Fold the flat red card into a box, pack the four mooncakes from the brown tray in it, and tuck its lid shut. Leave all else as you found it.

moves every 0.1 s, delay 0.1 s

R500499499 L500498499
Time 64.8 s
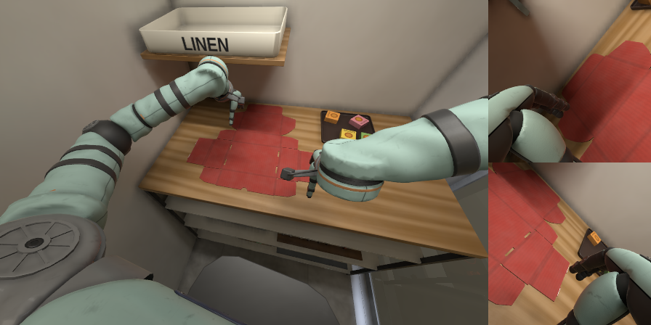C553 R534592303500600500533500594081t513490603i518589604m503590605e587507264 L484595373500600500467500406081t513510603i518411604m503410605e413567315 E520546

Lt506497501i500497499m500499500
Lt531478501i501492497m500492499
Lt549452489i503479488m500478494
R501498498 Lt543430472i504473481m500472489
Lt511424460i504477481m500474486
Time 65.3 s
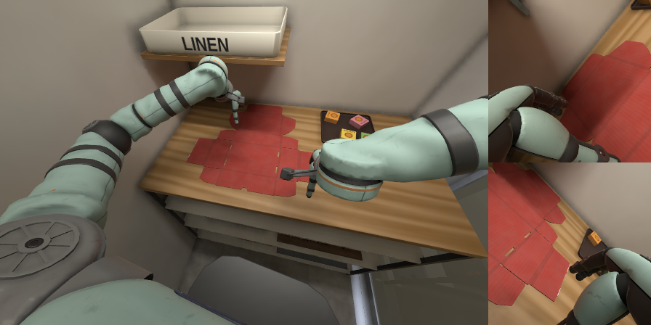C553 R534592303500600500533500594081t513490603i518589604m503590605e587507264 L484595373500600500467500406078t541493604i519403601m503402604e413567315 E520546

Lt490444468i502486486m500481486
Lt483469481i501497497m500492493
Lt489489494i501498498m500500499
Lt494501504i501506506m500526515
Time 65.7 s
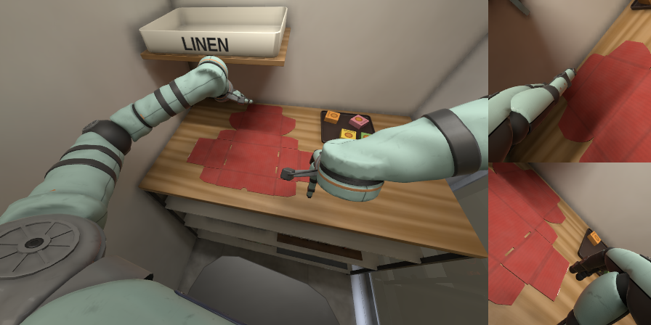C553 R534592303500600500533500594081t513490603i518589604m503590605e587507264 L484595373500600500467500406028t555418565i522382585m503374589e413567315 E520546

Lt492509511i502516512m501571509
Lt486514514i502522516m501587474
Lt480516511i502514509m501564451
Lt485511506i500510505
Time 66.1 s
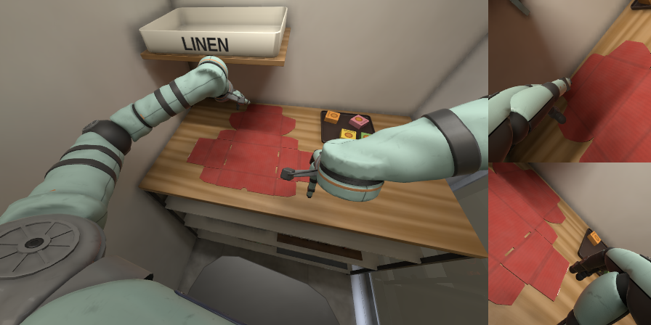C553 R534592303500600500533500594081t513490603i518589604m503590605e587507264 L484595373500600500467500406000t544423574i524396596m504442599e413567315 E520546

Lt491507503i500507503
Lt497502501m500499494
Lt499502501i500503501
L502499499501501500500t499501499m500500499
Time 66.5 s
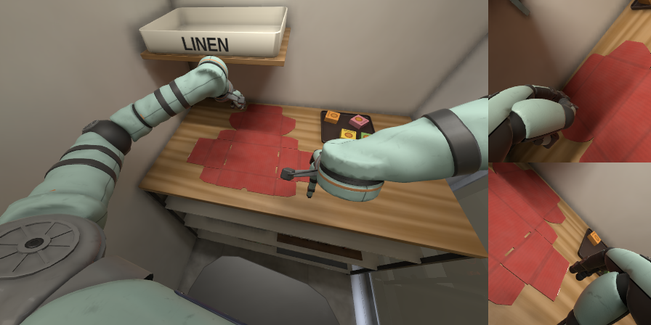C553 R534592303500600500533500594081t513490603i518589604m503590605e587507264 L484595373500600500467500406000t528433580i525407602m504467555e413567315 E520546

L505502502503503498500t500501499e506515498
L508508508506505495500e510534493
L503516514509505494500e514549486
L491526518511502494500e515559477
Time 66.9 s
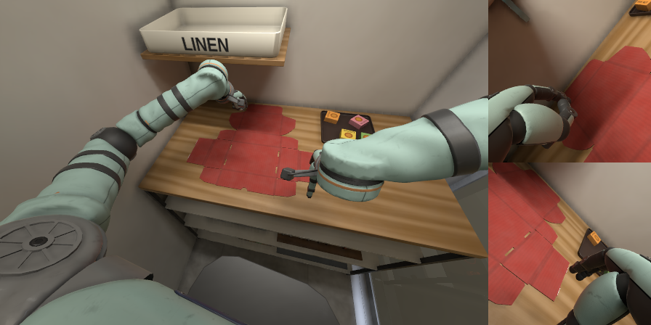C553 R534592303500600500533500594081t513490603i518589604m503590605e587507264 L486597375504600504463505407000t528434579i524408602m504466554e415574314 E520546

L475535519510498496500e514560468
L464540514508495499500e512552466
L465535507505494502500e509537472
L477521502e506520484
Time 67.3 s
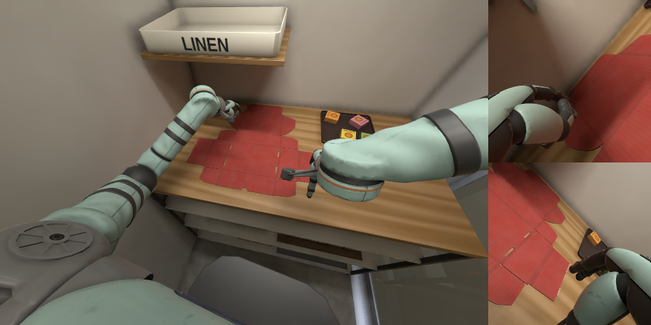C553 R534592303500600500533500594081t513490603i518589604m503590605e587507264 L477612383510598517465519409000t528434579i524408602m504466554e420598301 E520546

L492507500501498501500
hold
hold
hold
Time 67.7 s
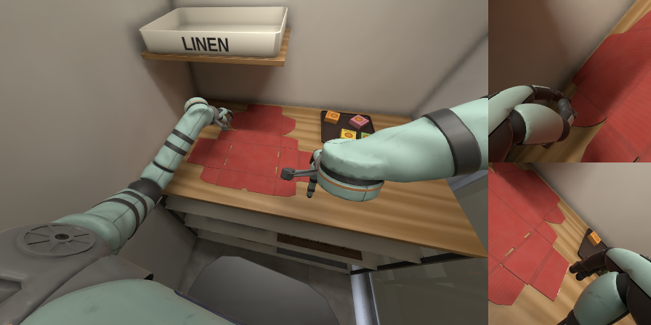C553 R534592303500600500533500594081t513490603i518589604m503590605e587507264 L471618385507598519468521408000t528434579i524408602m504466554e421604297 E520546

hold
hold
L500496498
hold
L501497498
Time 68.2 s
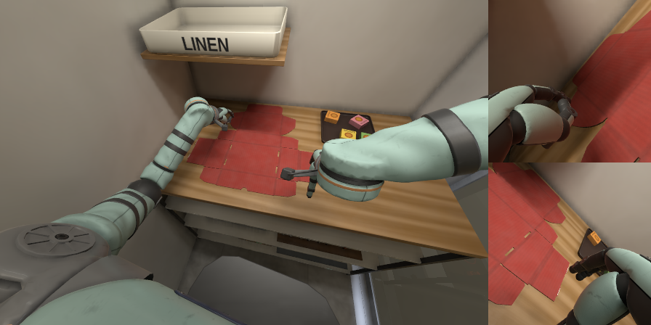C553 R534592303500600500533500594081t513490603i518589604m503590605e587507264 L471617384507598519468521408000t528434579i524408602m504466554e421604297 E520546

hold
hold
hold
R500496499 L500494499
R500488498501500500500e499491497 L500486499501500500500e501488500
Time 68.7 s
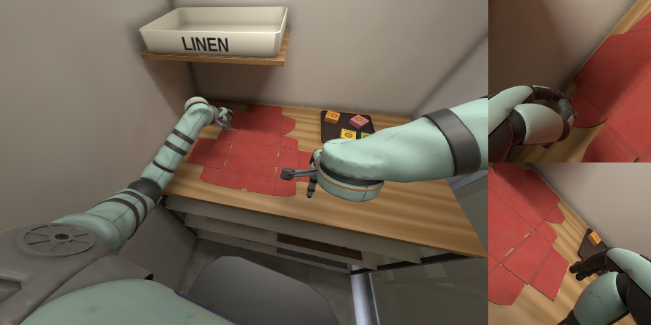C553 R534592303500600500533500594081t513490603i518589604m503590605e587507264 L471617384507598519468521408000t528434579i524408602m504466554e421604297 E520546

R500480498e499482495 L500479498e501478498
R500477498e498479495 L500476497e502473497
R500482498e499483497 L500482497e503476498
R501489499e500490499 L501489499e503484499
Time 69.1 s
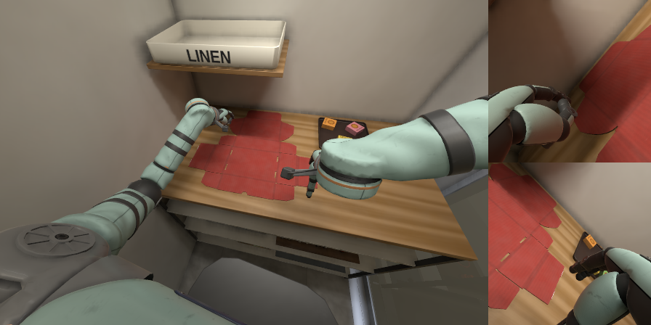C552 R535592306500600501533499594081t513490603i518589604m503590605e587507265 L472616387507598520468521408000t528434579i524408602m504466554e422603299 E520546

R501497500499500500500 L501498500
hold
R501499500
L500496499500500500500
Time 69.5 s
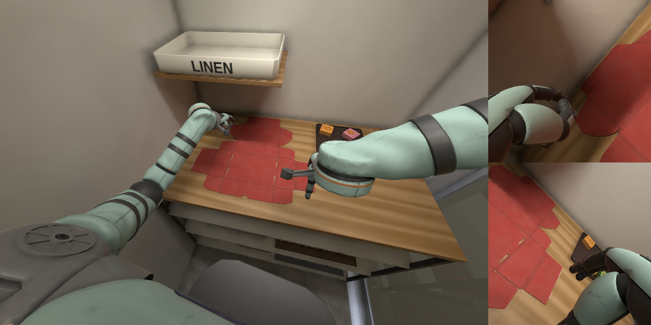C551 R536594308500600500533500594081t513490603i518589604m503590605e587509266 L473619389507598520468521408000t528434579i524408602m504466554e423604301 E520546

hold
L500497498 B497500503
B486498514
B472496529
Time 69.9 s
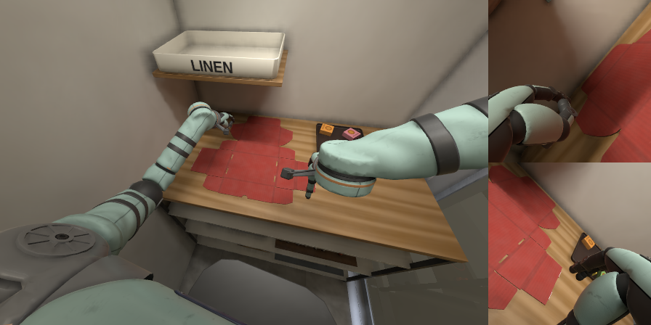C551 R536594308500600500533500594081t513490603i518589604m503590605e587509266 L473619389507598520468521408000t528434579i524408602m504466554e423603300 E520546

B464495538
B466495536
B477497524
hold
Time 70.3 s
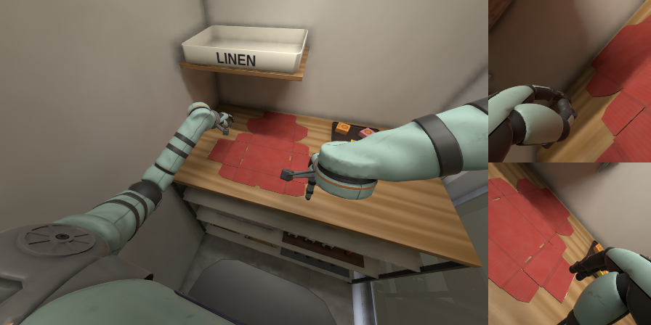C551 R536593307500600500533499594081t513490603i518589604m503590605e588508267 L473618389508598520468522408000t528434579i524408602m504466554e424604301 E520546

hold
hold
hold
hold
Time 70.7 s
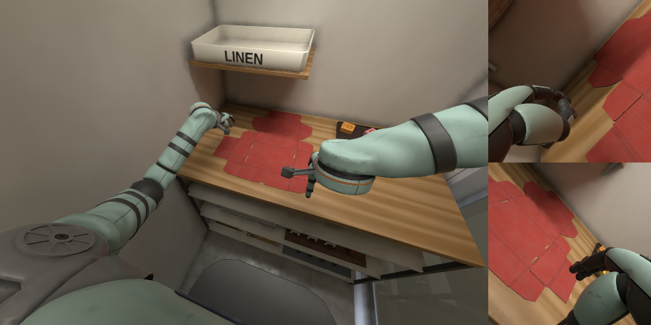C551 R536595308500600499533501594081t513490603i518589604m503590605e587509265 L473619389507598519468520408000t528434579i524408602m504466554e423603300 E520546

hold
hold
hold
hold
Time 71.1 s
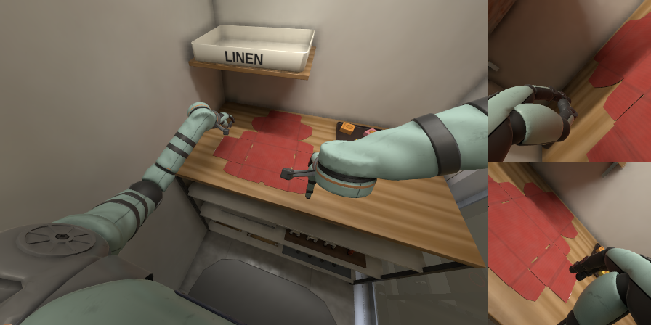C551 R536594308500600500533500594081t513490603i518589604m503590605e588509267 L473618389507598520468521408000t528434579i524408602m504466554e424604302 E520546

hold
Rt503501501i500502499
Rt526517502i501508496m500506499
Rt547543492i503521488m500515496
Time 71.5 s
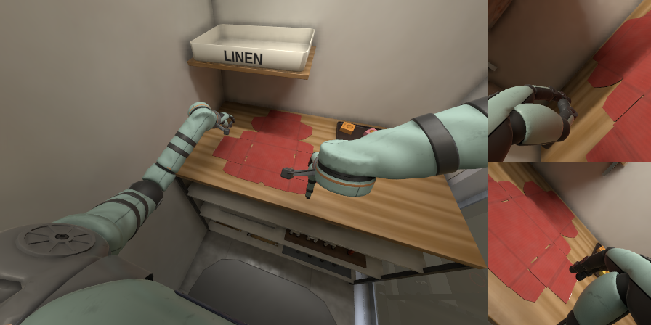C551 R536594308500600500533500594081t513490603i518589604m503590605e587509265 L473619389507598519468521408000t528434579i524408602m504466554e423603300 E520546

Rt547567476i504528481m500529488
Rt519577461i504525480m500529486
Rt491562465i502514487m500523485
Rm500512490
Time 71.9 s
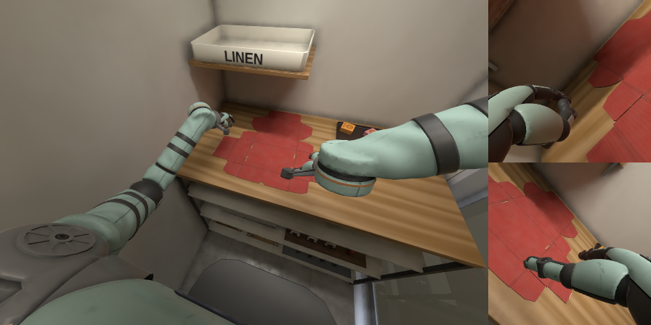C551 R536594308500600500533500594052t568551584i521613590m503616596e588509266 L473619389507598520468521408000t528434579i524408602m504466554e423603301 E520546

Rt489511495i501502497m500503497
Rt496498505i501495504m500482513
Rt493491511i502487511m501439517
Rt485487513i502481513m501412487
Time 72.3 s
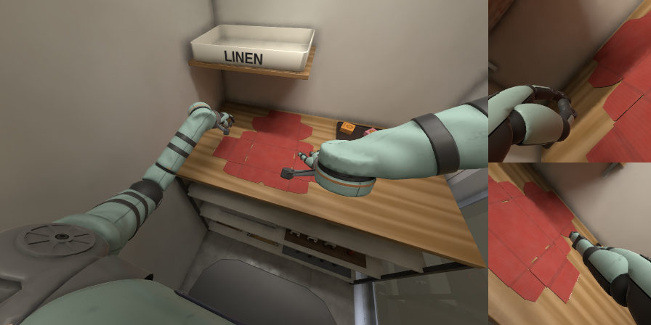C551 R536594308500600500533500594024t552583565i522616587m503624591e588509266 L473619389507598520468521408000t528434579i524408602m504466554e423603301 E520546

Rt479486511i502485509m501427457
Rt482490505i501491504m501465450
Rt489495501
Rt496497500i500499500
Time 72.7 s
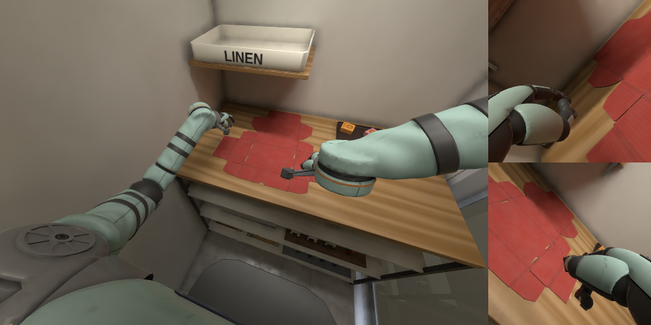C551 R536594308500600500533500594000t531569579i524594602m504534565e588509266 L473619389507598520468521408000t528434579i524408602m504466554e423603301 E520546

Rt500498501i500501499m500500497
R499499498500500501500t500498500
R495504498497503506500t500499500
R487512497493509516500i500503498e507516505
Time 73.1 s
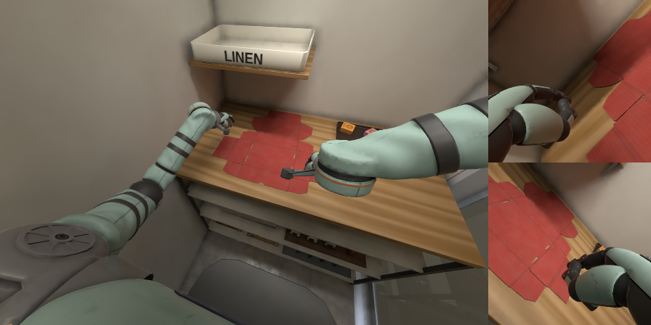C551 R536594308499600500533500594000t528566580i524590604m505534554e588509266 L473619389507598520468521408000t528434579i524408602m504466554e423603301 E520546

R476518497488517528500e511524507
R466521498482525540500i501503498e517538508
R458517504477534551500i501503498e522548506
R457508514472544559500e524555502
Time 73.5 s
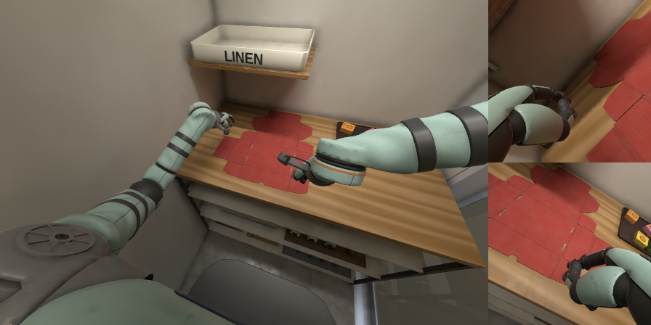C551 R525602307459590487549534581000t527566579i524590604m505534554e592519269 L473619389507598520468521408000t528434579i524408602m504466554e424603301 E520546

R465496529468553564500e526563496
R485489547465560567500i500503498e526568489
R514489563464564568500e524566482
R545498570465566566500e520565476
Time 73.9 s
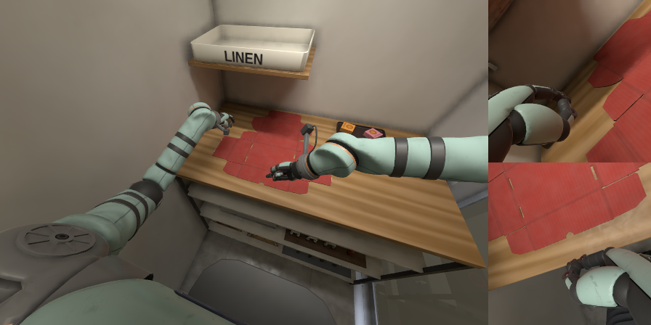C551 R508600320404518520520597514000t527566579i524590604m505534554e602545268 L473619389507598520468521408000t528434579i524408602m504466554e423603301 E520546

R573512566467565562500e516561472
R590526551472560555500e512552470
R592536533478553545500e508543472
R580536516484543534500e505532477
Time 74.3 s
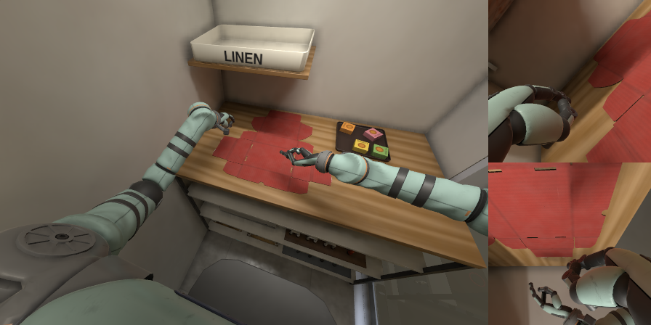C551 R538603351469480593430571491000t527566579i524590604m505534554e609570257 L473619389507598520468521408000t528434579i524408602m504466554e423603301 E520546

R558529505490530522500e503521484
R531515500495516511500
R511504499499506504500
hold
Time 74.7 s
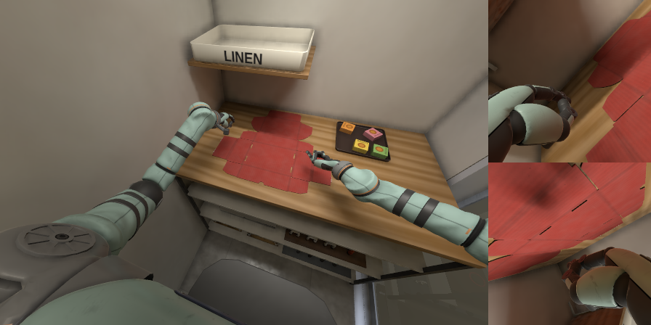C551 R565616356518495598411543518000t527566579i524590604m505534554e611579250 L473618389507598520468521408000t528434579i524408602m504466554e423603301 E520546

R499499499500501500500
hold
R500497499500501501500
R499491504501504507500
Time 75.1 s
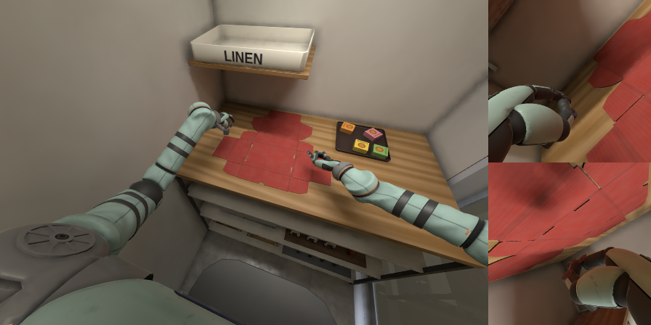C551 R565616356520495598411542520000t527566579i524590604m505534554e611579250 L473618389507598520468521408000t528434579i524408602m504466554e423603301 E520546

R498480513503512518500
R500471521503521533500
R507469523501530547500
R517477518498537558500
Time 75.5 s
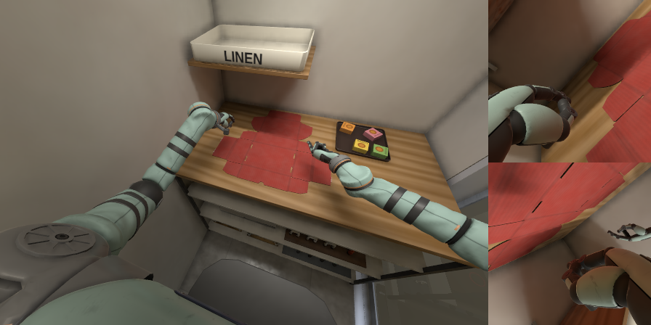C551 R566609362538501593408515537000t527566579i524590604m505534554e606584252 L473618389507598520468521408000t528434579i524408602m504466554e423603301 E520546

R524494508494540565500
R525516496489541568500e460535503
R518533484484539565500e460530501
R508541477482533558500
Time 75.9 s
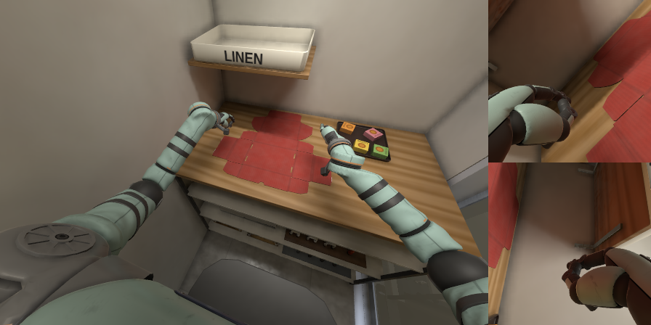C551 R576609365556559558463455581000t527566579i524590604m505534554e592599254 L473618389507598520468521408000t528434579i524408602m504466554e423603301 E520546

R499539475483526548500
R494530479486518535500
R495516487492510519500
R497505494497504507500
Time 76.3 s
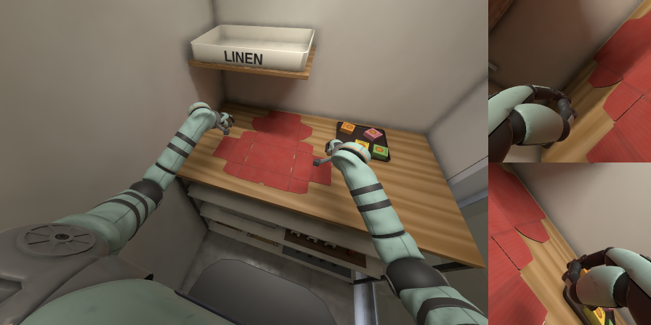C551 R575627355512597523528475593000t527566579i524590604m505534554e578608252 L473619389507598520468521408000t528434579i524408602m504466554e423603301 E520546

hold
hold
hold
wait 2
R501497498
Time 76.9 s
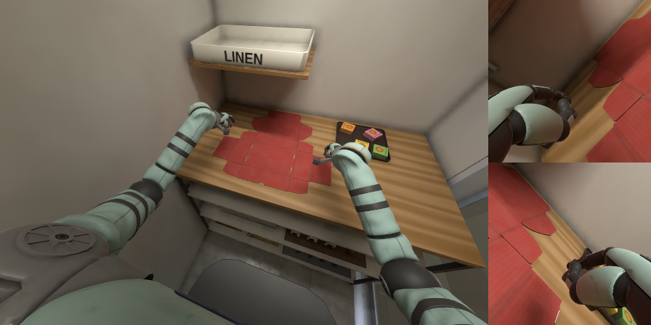C551 R574629353507598520533479592000t527566579i524590604m505534554e577609252 L473619389507598520468521408000t528434579i524408602m504466554e423603301 E520546

hold
R500498498
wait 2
E499500
E484505
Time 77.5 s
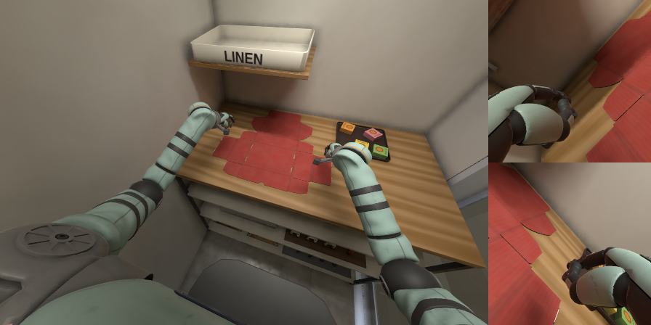C551 R574628353507598520533479592000t527566579i524590604m505534554e577609252 L473619389507598520468521408000t528434579i524408602m504466554e423603301 E520546

E458514
E434522
E426524
E442519
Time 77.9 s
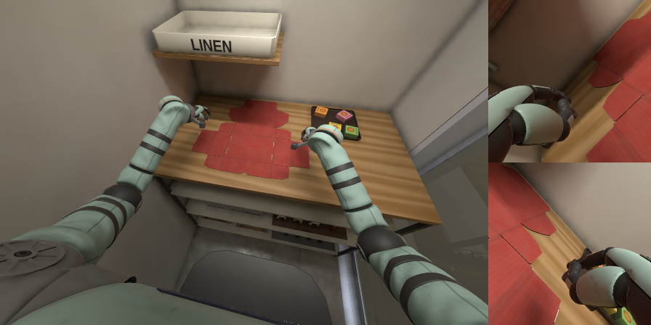C555 R550627366503598521515479597000t527566579i524590604m505534554e571608267 L444617383503598521485521403000t528434579i524408602m504466554e411602287 E509549

hold
hold
hold
R501498499
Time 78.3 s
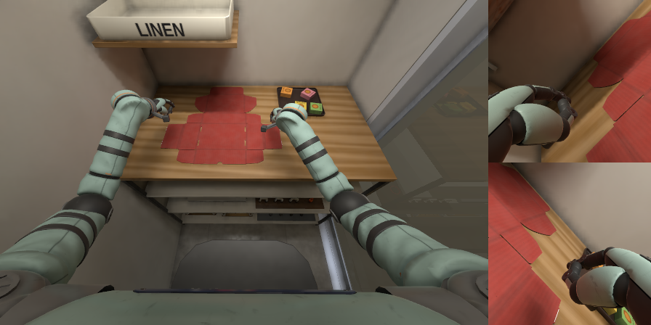C558 R527626373500598521500479598000t527566579i524590604m505534554e564607279 L420616374500598521500521402000t528434579i524408602m504466554e403601274 E500552

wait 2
R500501501 L501501500
R501515514 L500518507
R501530525500499500500 L500535515
R501533518 L500542518
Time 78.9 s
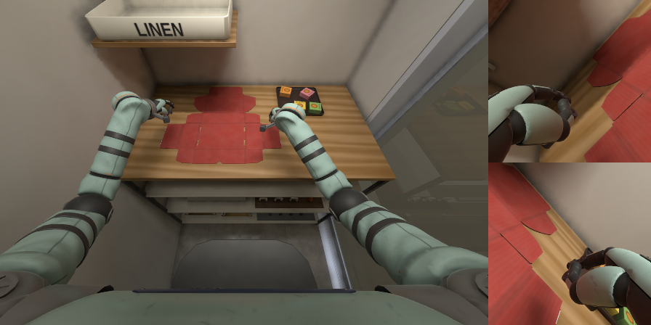C558 R527629376500598521500479598000t527566579i524590604m505534554e563605281 L420620375500598521501521402000t528434579i524408602m504466554e403601274 E500552

R501527506 L500541516
R501514499 L500533508
L501523501
L501512498
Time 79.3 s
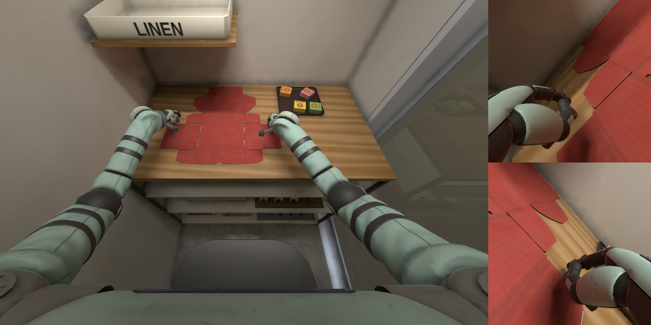C558 R527641381500598520499480598000t527566579i524590604m505534554e562604282 L419638381500598520500520402000t528434579i524408602m504466554e408601276 E500552

hold
hold
hold
R500500499 L501499499
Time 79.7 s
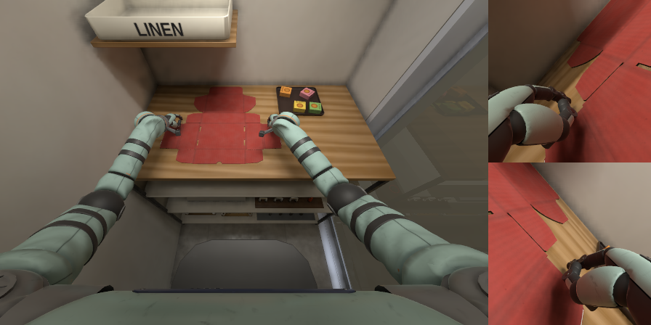C558 R527641381500598521499479598000t527566579i524590604m505534554e562604283 L419641382500598521501521402000t528434579i524408602m504466554e409602277 E500552

R500502499 L500501499
R500503499 L500503499
R501503499 L501503499
R501503499 L501503499
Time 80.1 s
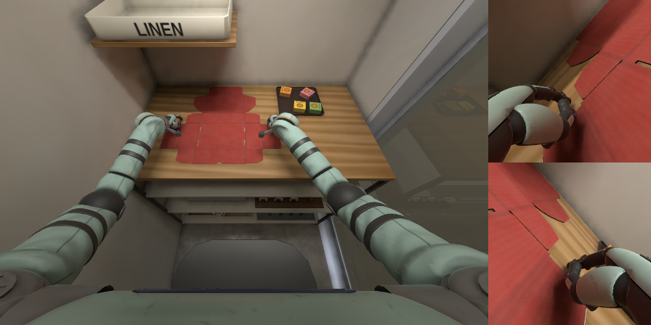C558 R527642381500598521499479598000t527566579i524590604m505534554e561604282 L419642382500598521500521402000t528434579i524408602m504466554e409602277 E500552

R501504499 L501503499
R500504499 L501503498
R500504499i501502498 L500504498
R501506499i501502498 L500504499
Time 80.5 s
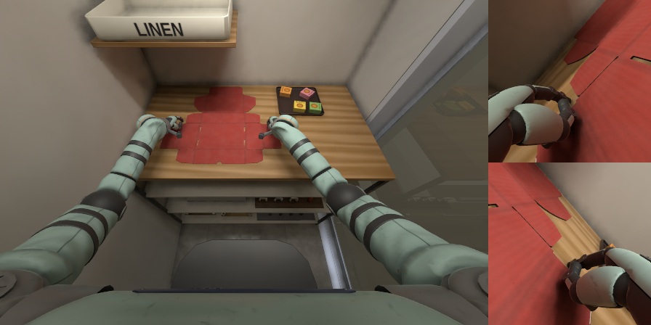C558 R527644381500598521499479598000t527566579i524591604m505534554e561604283 L419644382500598521501521402000t528434579i525407602m504466554e410602277 E500552

R501498499i501502498 L501497500
Ri501501498
Ri501502497 Li499502501
L500498499i499502501
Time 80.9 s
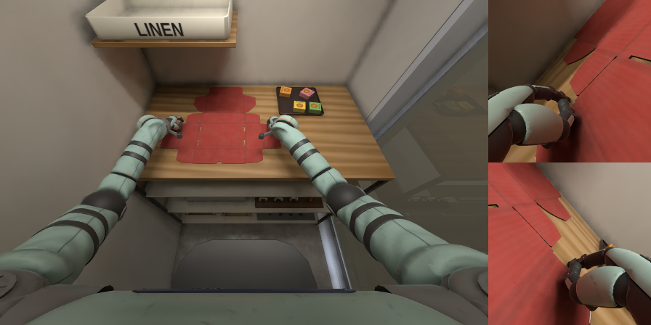C558 R527644381500598521499479598000t527566579i524591603m505534554e561604283 L420645382500598521501521402000t528434579i524407601m504466554e410602277 E500552

Ri500501496
hold
R500499498i500499501 L500499498
R499502498i500499502 L501501496i500502501
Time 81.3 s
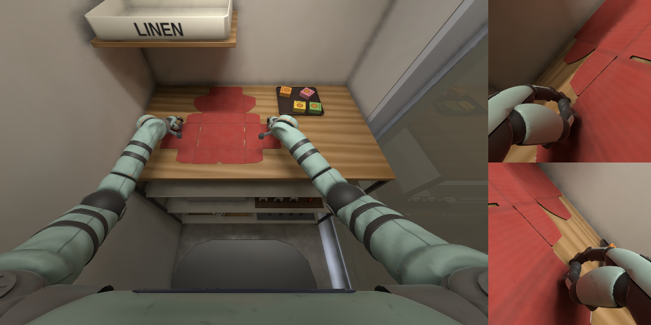C558 R527644381500598521499479598000t527566579i524593600m505534554e561604282 L419644382500598521500521402000t528434579i524407602m504466554e409602277 E500552

R496503495 L503501493
R493501491i499496502e500502498 L507501490
R497500485499500500500i500499501e506506493 L512500485498500500500i500505502
R508499477498500500500e512511485 L516499477497500501500
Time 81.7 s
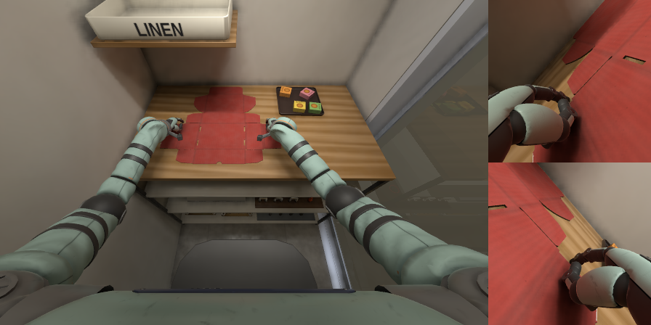C558 R525645379500598521499479598000t527566579i524595600m505534554e561605281 L421645379500598522501522402000t528434579i524405601m504466554e409604274 E500552

R515499471497500500500i500498501e517514479 L518499471497500501500
R518499469496500500500i500496502 L519499469496500500500i500506503
R519498469496500500500i500495502 L519499469496500500500i500506502
R519498469496500500500 L519499469496500500500i500507503
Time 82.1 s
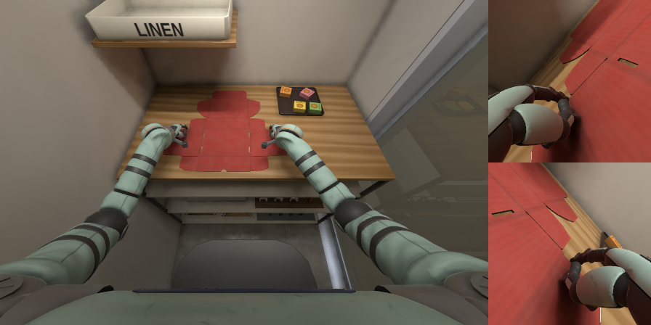C558 R530645368499598518499482598000t527566579i525596600m505534554e568611273 L428644368500598518501518402000t528434579i524405601m504466554e410611266 E500552

R518499470496500499500i499494503 L519499470495500500500
R518499470496500499500i499494503 L518499470495500500500i501506502
R518499470496500500500i499493503 L519500470496501500500i501507502
R519499469496500500500i499495502 L519500469496501500500
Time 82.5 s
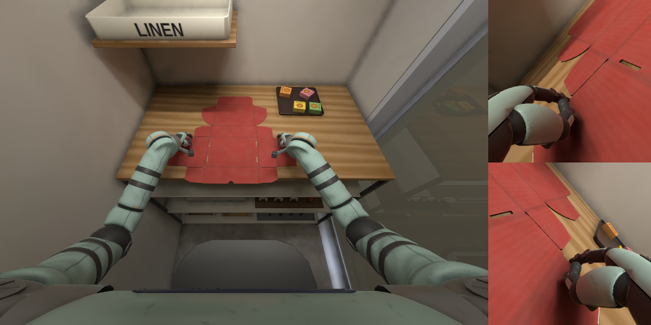C558 R538644355500599514499486599000t527566579i525595601m505534554e575616262 L435644356500599514502514401000t528434579i524406602m504466554e413616258 E500552

R521499471496501499500i499495502 L521499471495500500500
R524500475496501499500 L524499475495500500500i501505501
R527500479495500500500i499495502 L527500479496500501500i501505501
R529499480495500500500 L530500481496501501500
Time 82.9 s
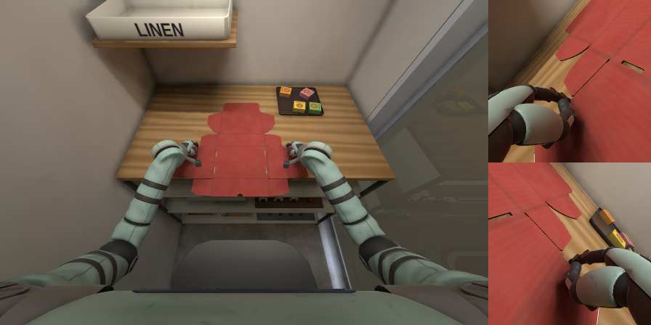C557 R547643344500600510499490600000t527566579i525594602m505534554e581618252 L444643344500600509502509400000t528434579i524408602m504466554e418620251 E500552

R527500483e521495486 L528500483496501500500e513504498
R522501487i498494502e517495488 L521500487i501506502e506501499
R513493491498498500500 L510497495497502499500e501499503
R504479494498495499500 L496491506497504496500
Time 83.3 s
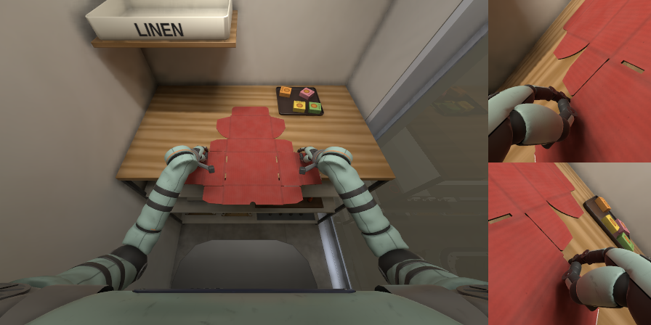C557 R557643337499600507499493600000t527566579i525594602m505534554e589616246 L455643337499600506501506400000t528434579i524408602m504466554e423622248 E500552

R495474493500491499500i499496500 L488490511496506492500i500504501
R488482486500486500500i500502499 L489494508495509489500i499498500
R484489480500483501500i501504499e518491495 L492497505495510487500i499495499
R483492479501482501500i501504499e519489495 L493498505495510487500
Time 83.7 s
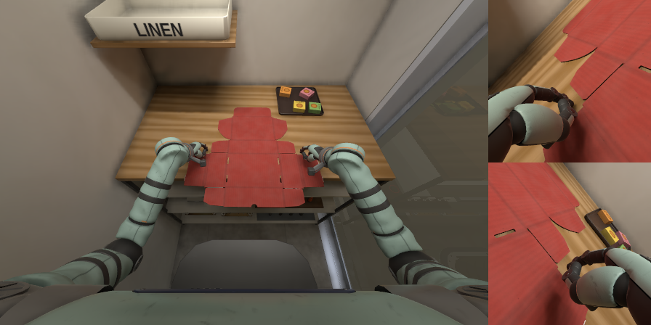C558 R556635332499600506485494599000t527566579i523588603m505534554e594614245 L453640340510599500492501400000t528434579i525413603m504466554e418620252 E500552

R484495479501481501500 L494499505495510487500i500497499
R485499478500481501500 L494499506496510487500
R485501477500482501500 L493501507495510487500
R485501478500482501500 L494501507495510487500
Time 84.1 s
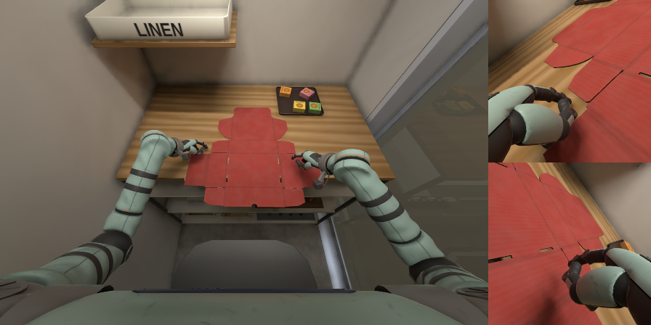C558 R549633324497600506459493591000t527566579i524592602m505534554e601609242 L450640342529595490477496403000t528434579i524408602m504466554e412616256 E500552

R484501478500481501500 L494501506495510487500
R484501479501481501500 L495501506495510487500
R484501479501482501500 L495501506495510487500
R483501479500482501500 L495502507496510486500
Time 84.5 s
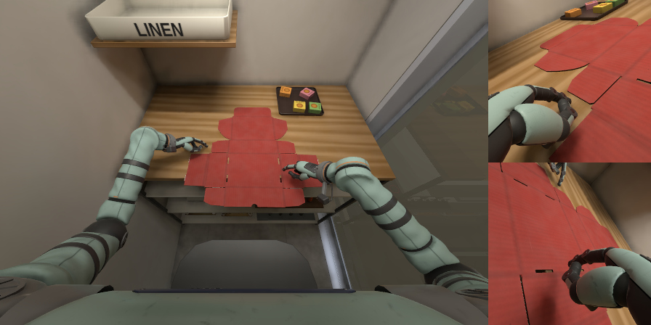C558 R542634314494600506435492575000t527566579i524592602m505534554e605607239 L448641345544586476461495408000t528434579i524408602m504466554e410612263 E500552

R483501480500482501500e503497502 L495502507496510487500
R483501481500481501500e501499504 L496503507495510487500
R482501481500481501500 L497501505496508490500
R481501480501482501500
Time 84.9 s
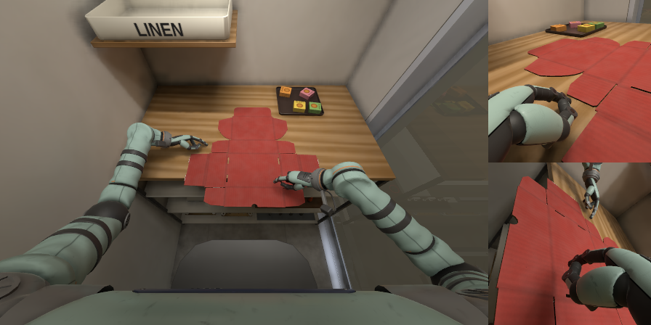C558 R534635305492600505417491554000t527566579i524592602m505534554e607605239 L447642348556574463446498416000t528434579i524408602m504466554e411606274 E500552

R485500484501486501500 L500499499
R493499492
hold
R500498500499500500500 L500499499500500500500
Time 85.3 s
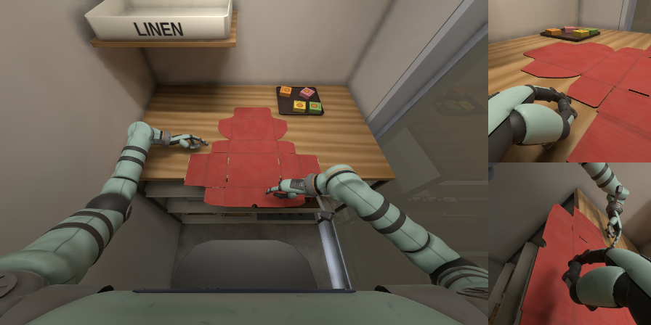C558 R528636299490599504408489537000t527566579i524592602m505534554e607605241 L447642349558571460443499418000t528434579i524408602m504466554e412604276 E500552

hold
L500498500
R500505500 L501499499498500497500
R500514503 L502502498494501490500
